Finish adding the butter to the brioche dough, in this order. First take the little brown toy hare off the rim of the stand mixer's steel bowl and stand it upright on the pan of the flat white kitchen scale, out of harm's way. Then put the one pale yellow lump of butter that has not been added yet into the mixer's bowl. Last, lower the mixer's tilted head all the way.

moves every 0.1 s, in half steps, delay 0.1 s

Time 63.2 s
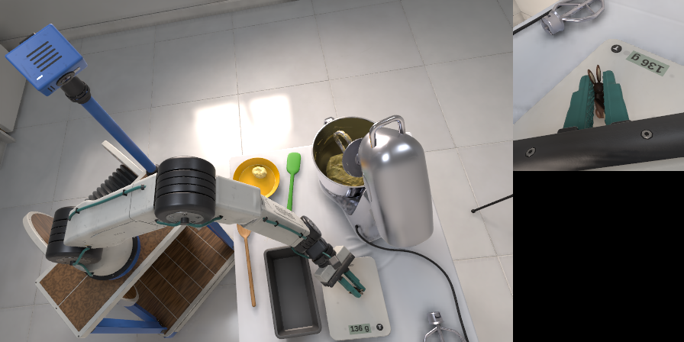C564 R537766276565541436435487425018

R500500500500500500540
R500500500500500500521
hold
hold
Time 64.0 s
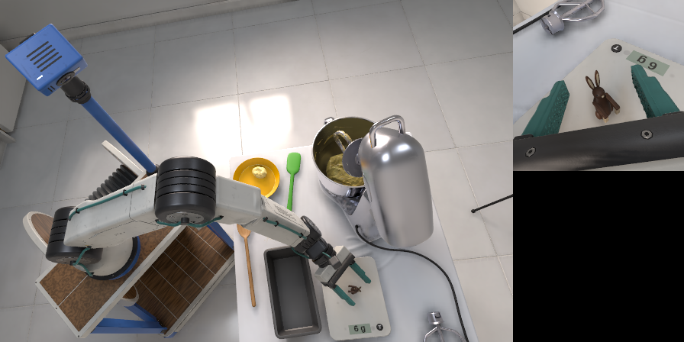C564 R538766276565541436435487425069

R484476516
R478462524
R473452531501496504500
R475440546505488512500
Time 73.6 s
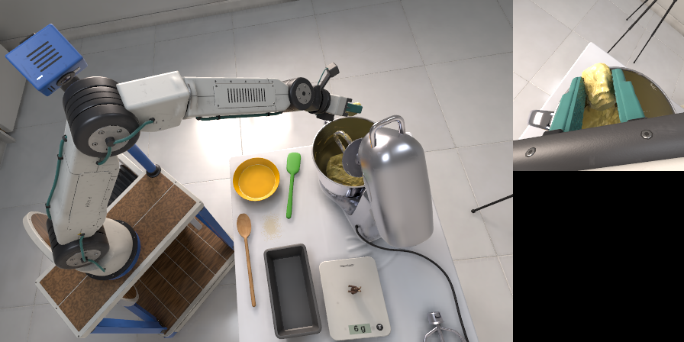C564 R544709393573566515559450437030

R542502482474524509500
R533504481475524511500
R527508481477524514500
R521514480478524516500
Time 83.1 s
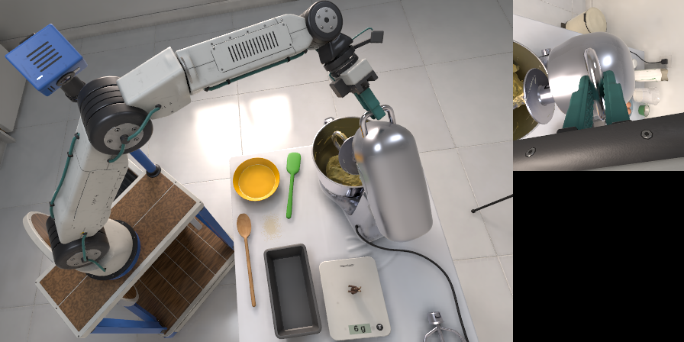C564 R543669361554561442523423440013

R477536558494500498500
R480540557494500498500
R480542555495500496500
R482544551494500498500
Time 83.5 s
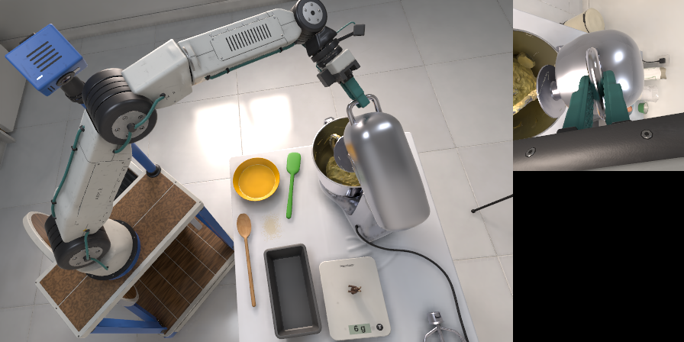C564 R538677374555557439522420445013

R482548549494500498500
R483550547494500498500
R484552543494498498500
R485554541494498498500
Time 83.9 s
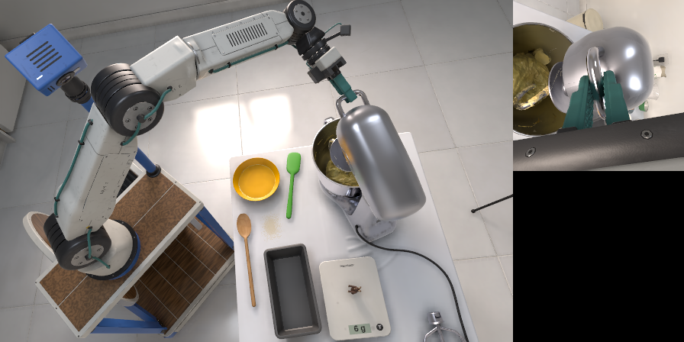C564 R534687385556553436520416449012

R486554537494500498500
R490550532496500499500
R492542525496500499500
R495532517
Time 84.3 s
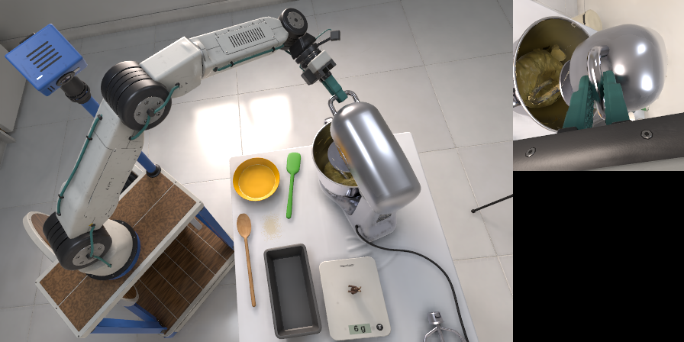C564 R531698392558548434518414452013

R498524514
R499518508500500500500
R499518508
R499516508500498500500
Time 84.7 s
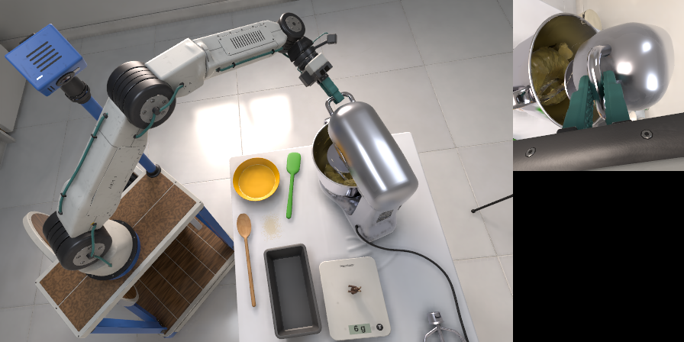C564 R530702395558547433517413454013

R500514506
R501510504500500500500
hold
hold
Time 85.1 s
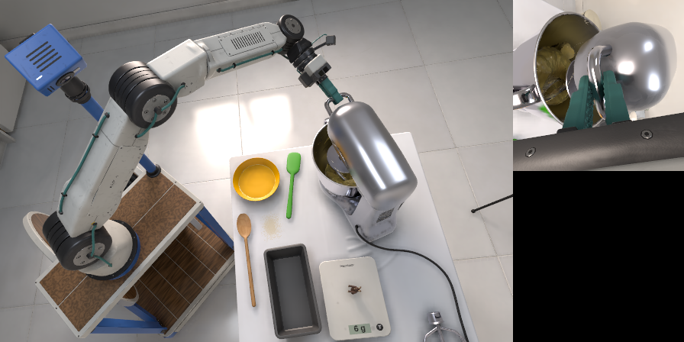C564 R530703395558546433517413455013

hold
R500500500500500500500
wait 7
R500500500500500500532
hold
hold
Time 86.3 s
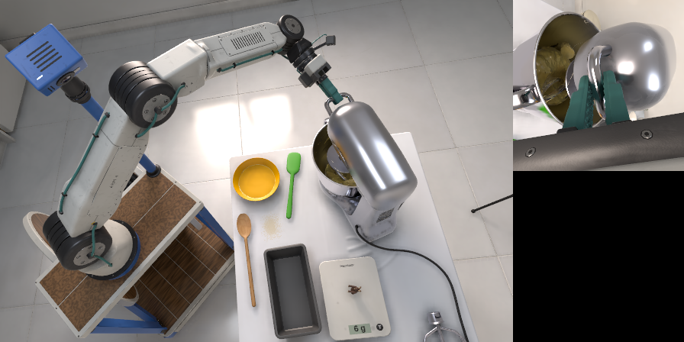C564 R530703395558546433517413455013

hold
hold
hold
hold
hold
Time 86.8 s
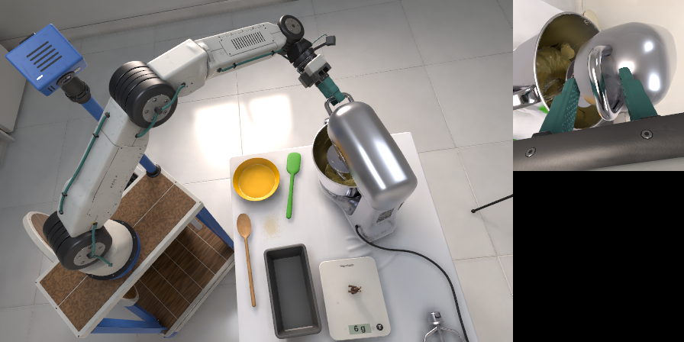C564 R530703395558546433517413455045

R493498510
R485494520
R476486530
R471478533499500502500
R470474535
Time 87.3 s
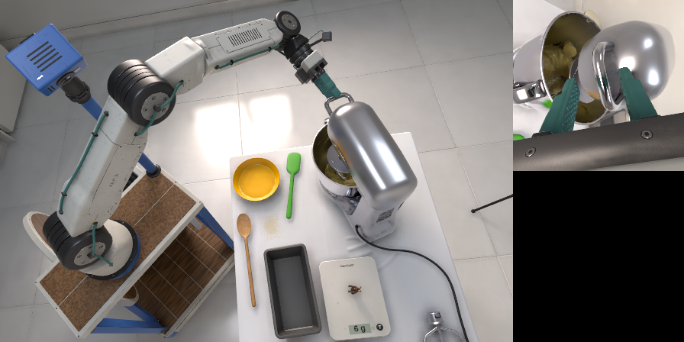C564 R526701400558546433517413455045

R471476533
R477484526
R484490516
R493496508
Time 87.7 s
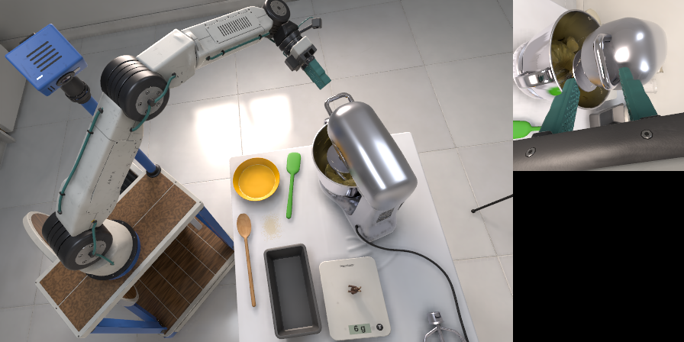C564 R520697407558547433518413455045

hold
R500500500
hold
hold
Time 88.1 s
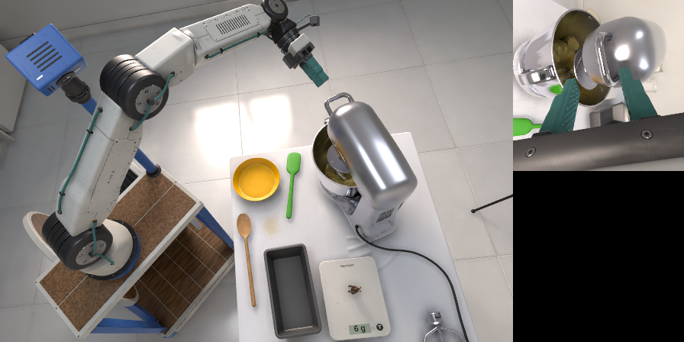C564 R520696408558546433518413455045

hold
hold
hold
hold
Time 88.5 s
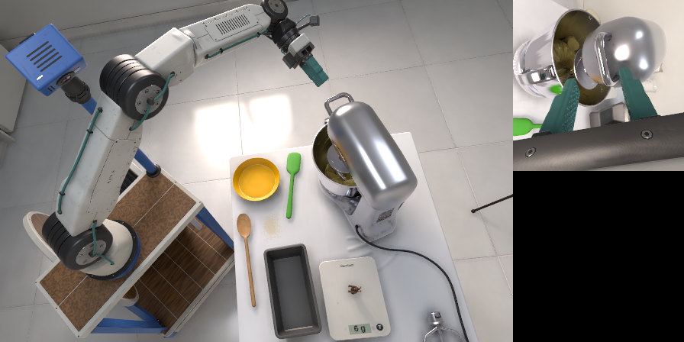C564 R520696408558546433518413455045

hold
hold
hold
hold
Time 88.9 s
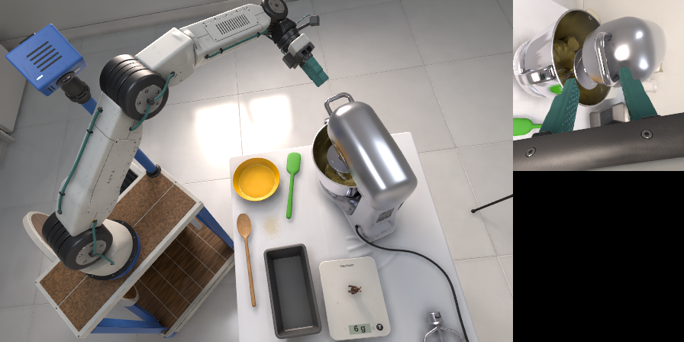C564 R520696408558546433518413455045

done
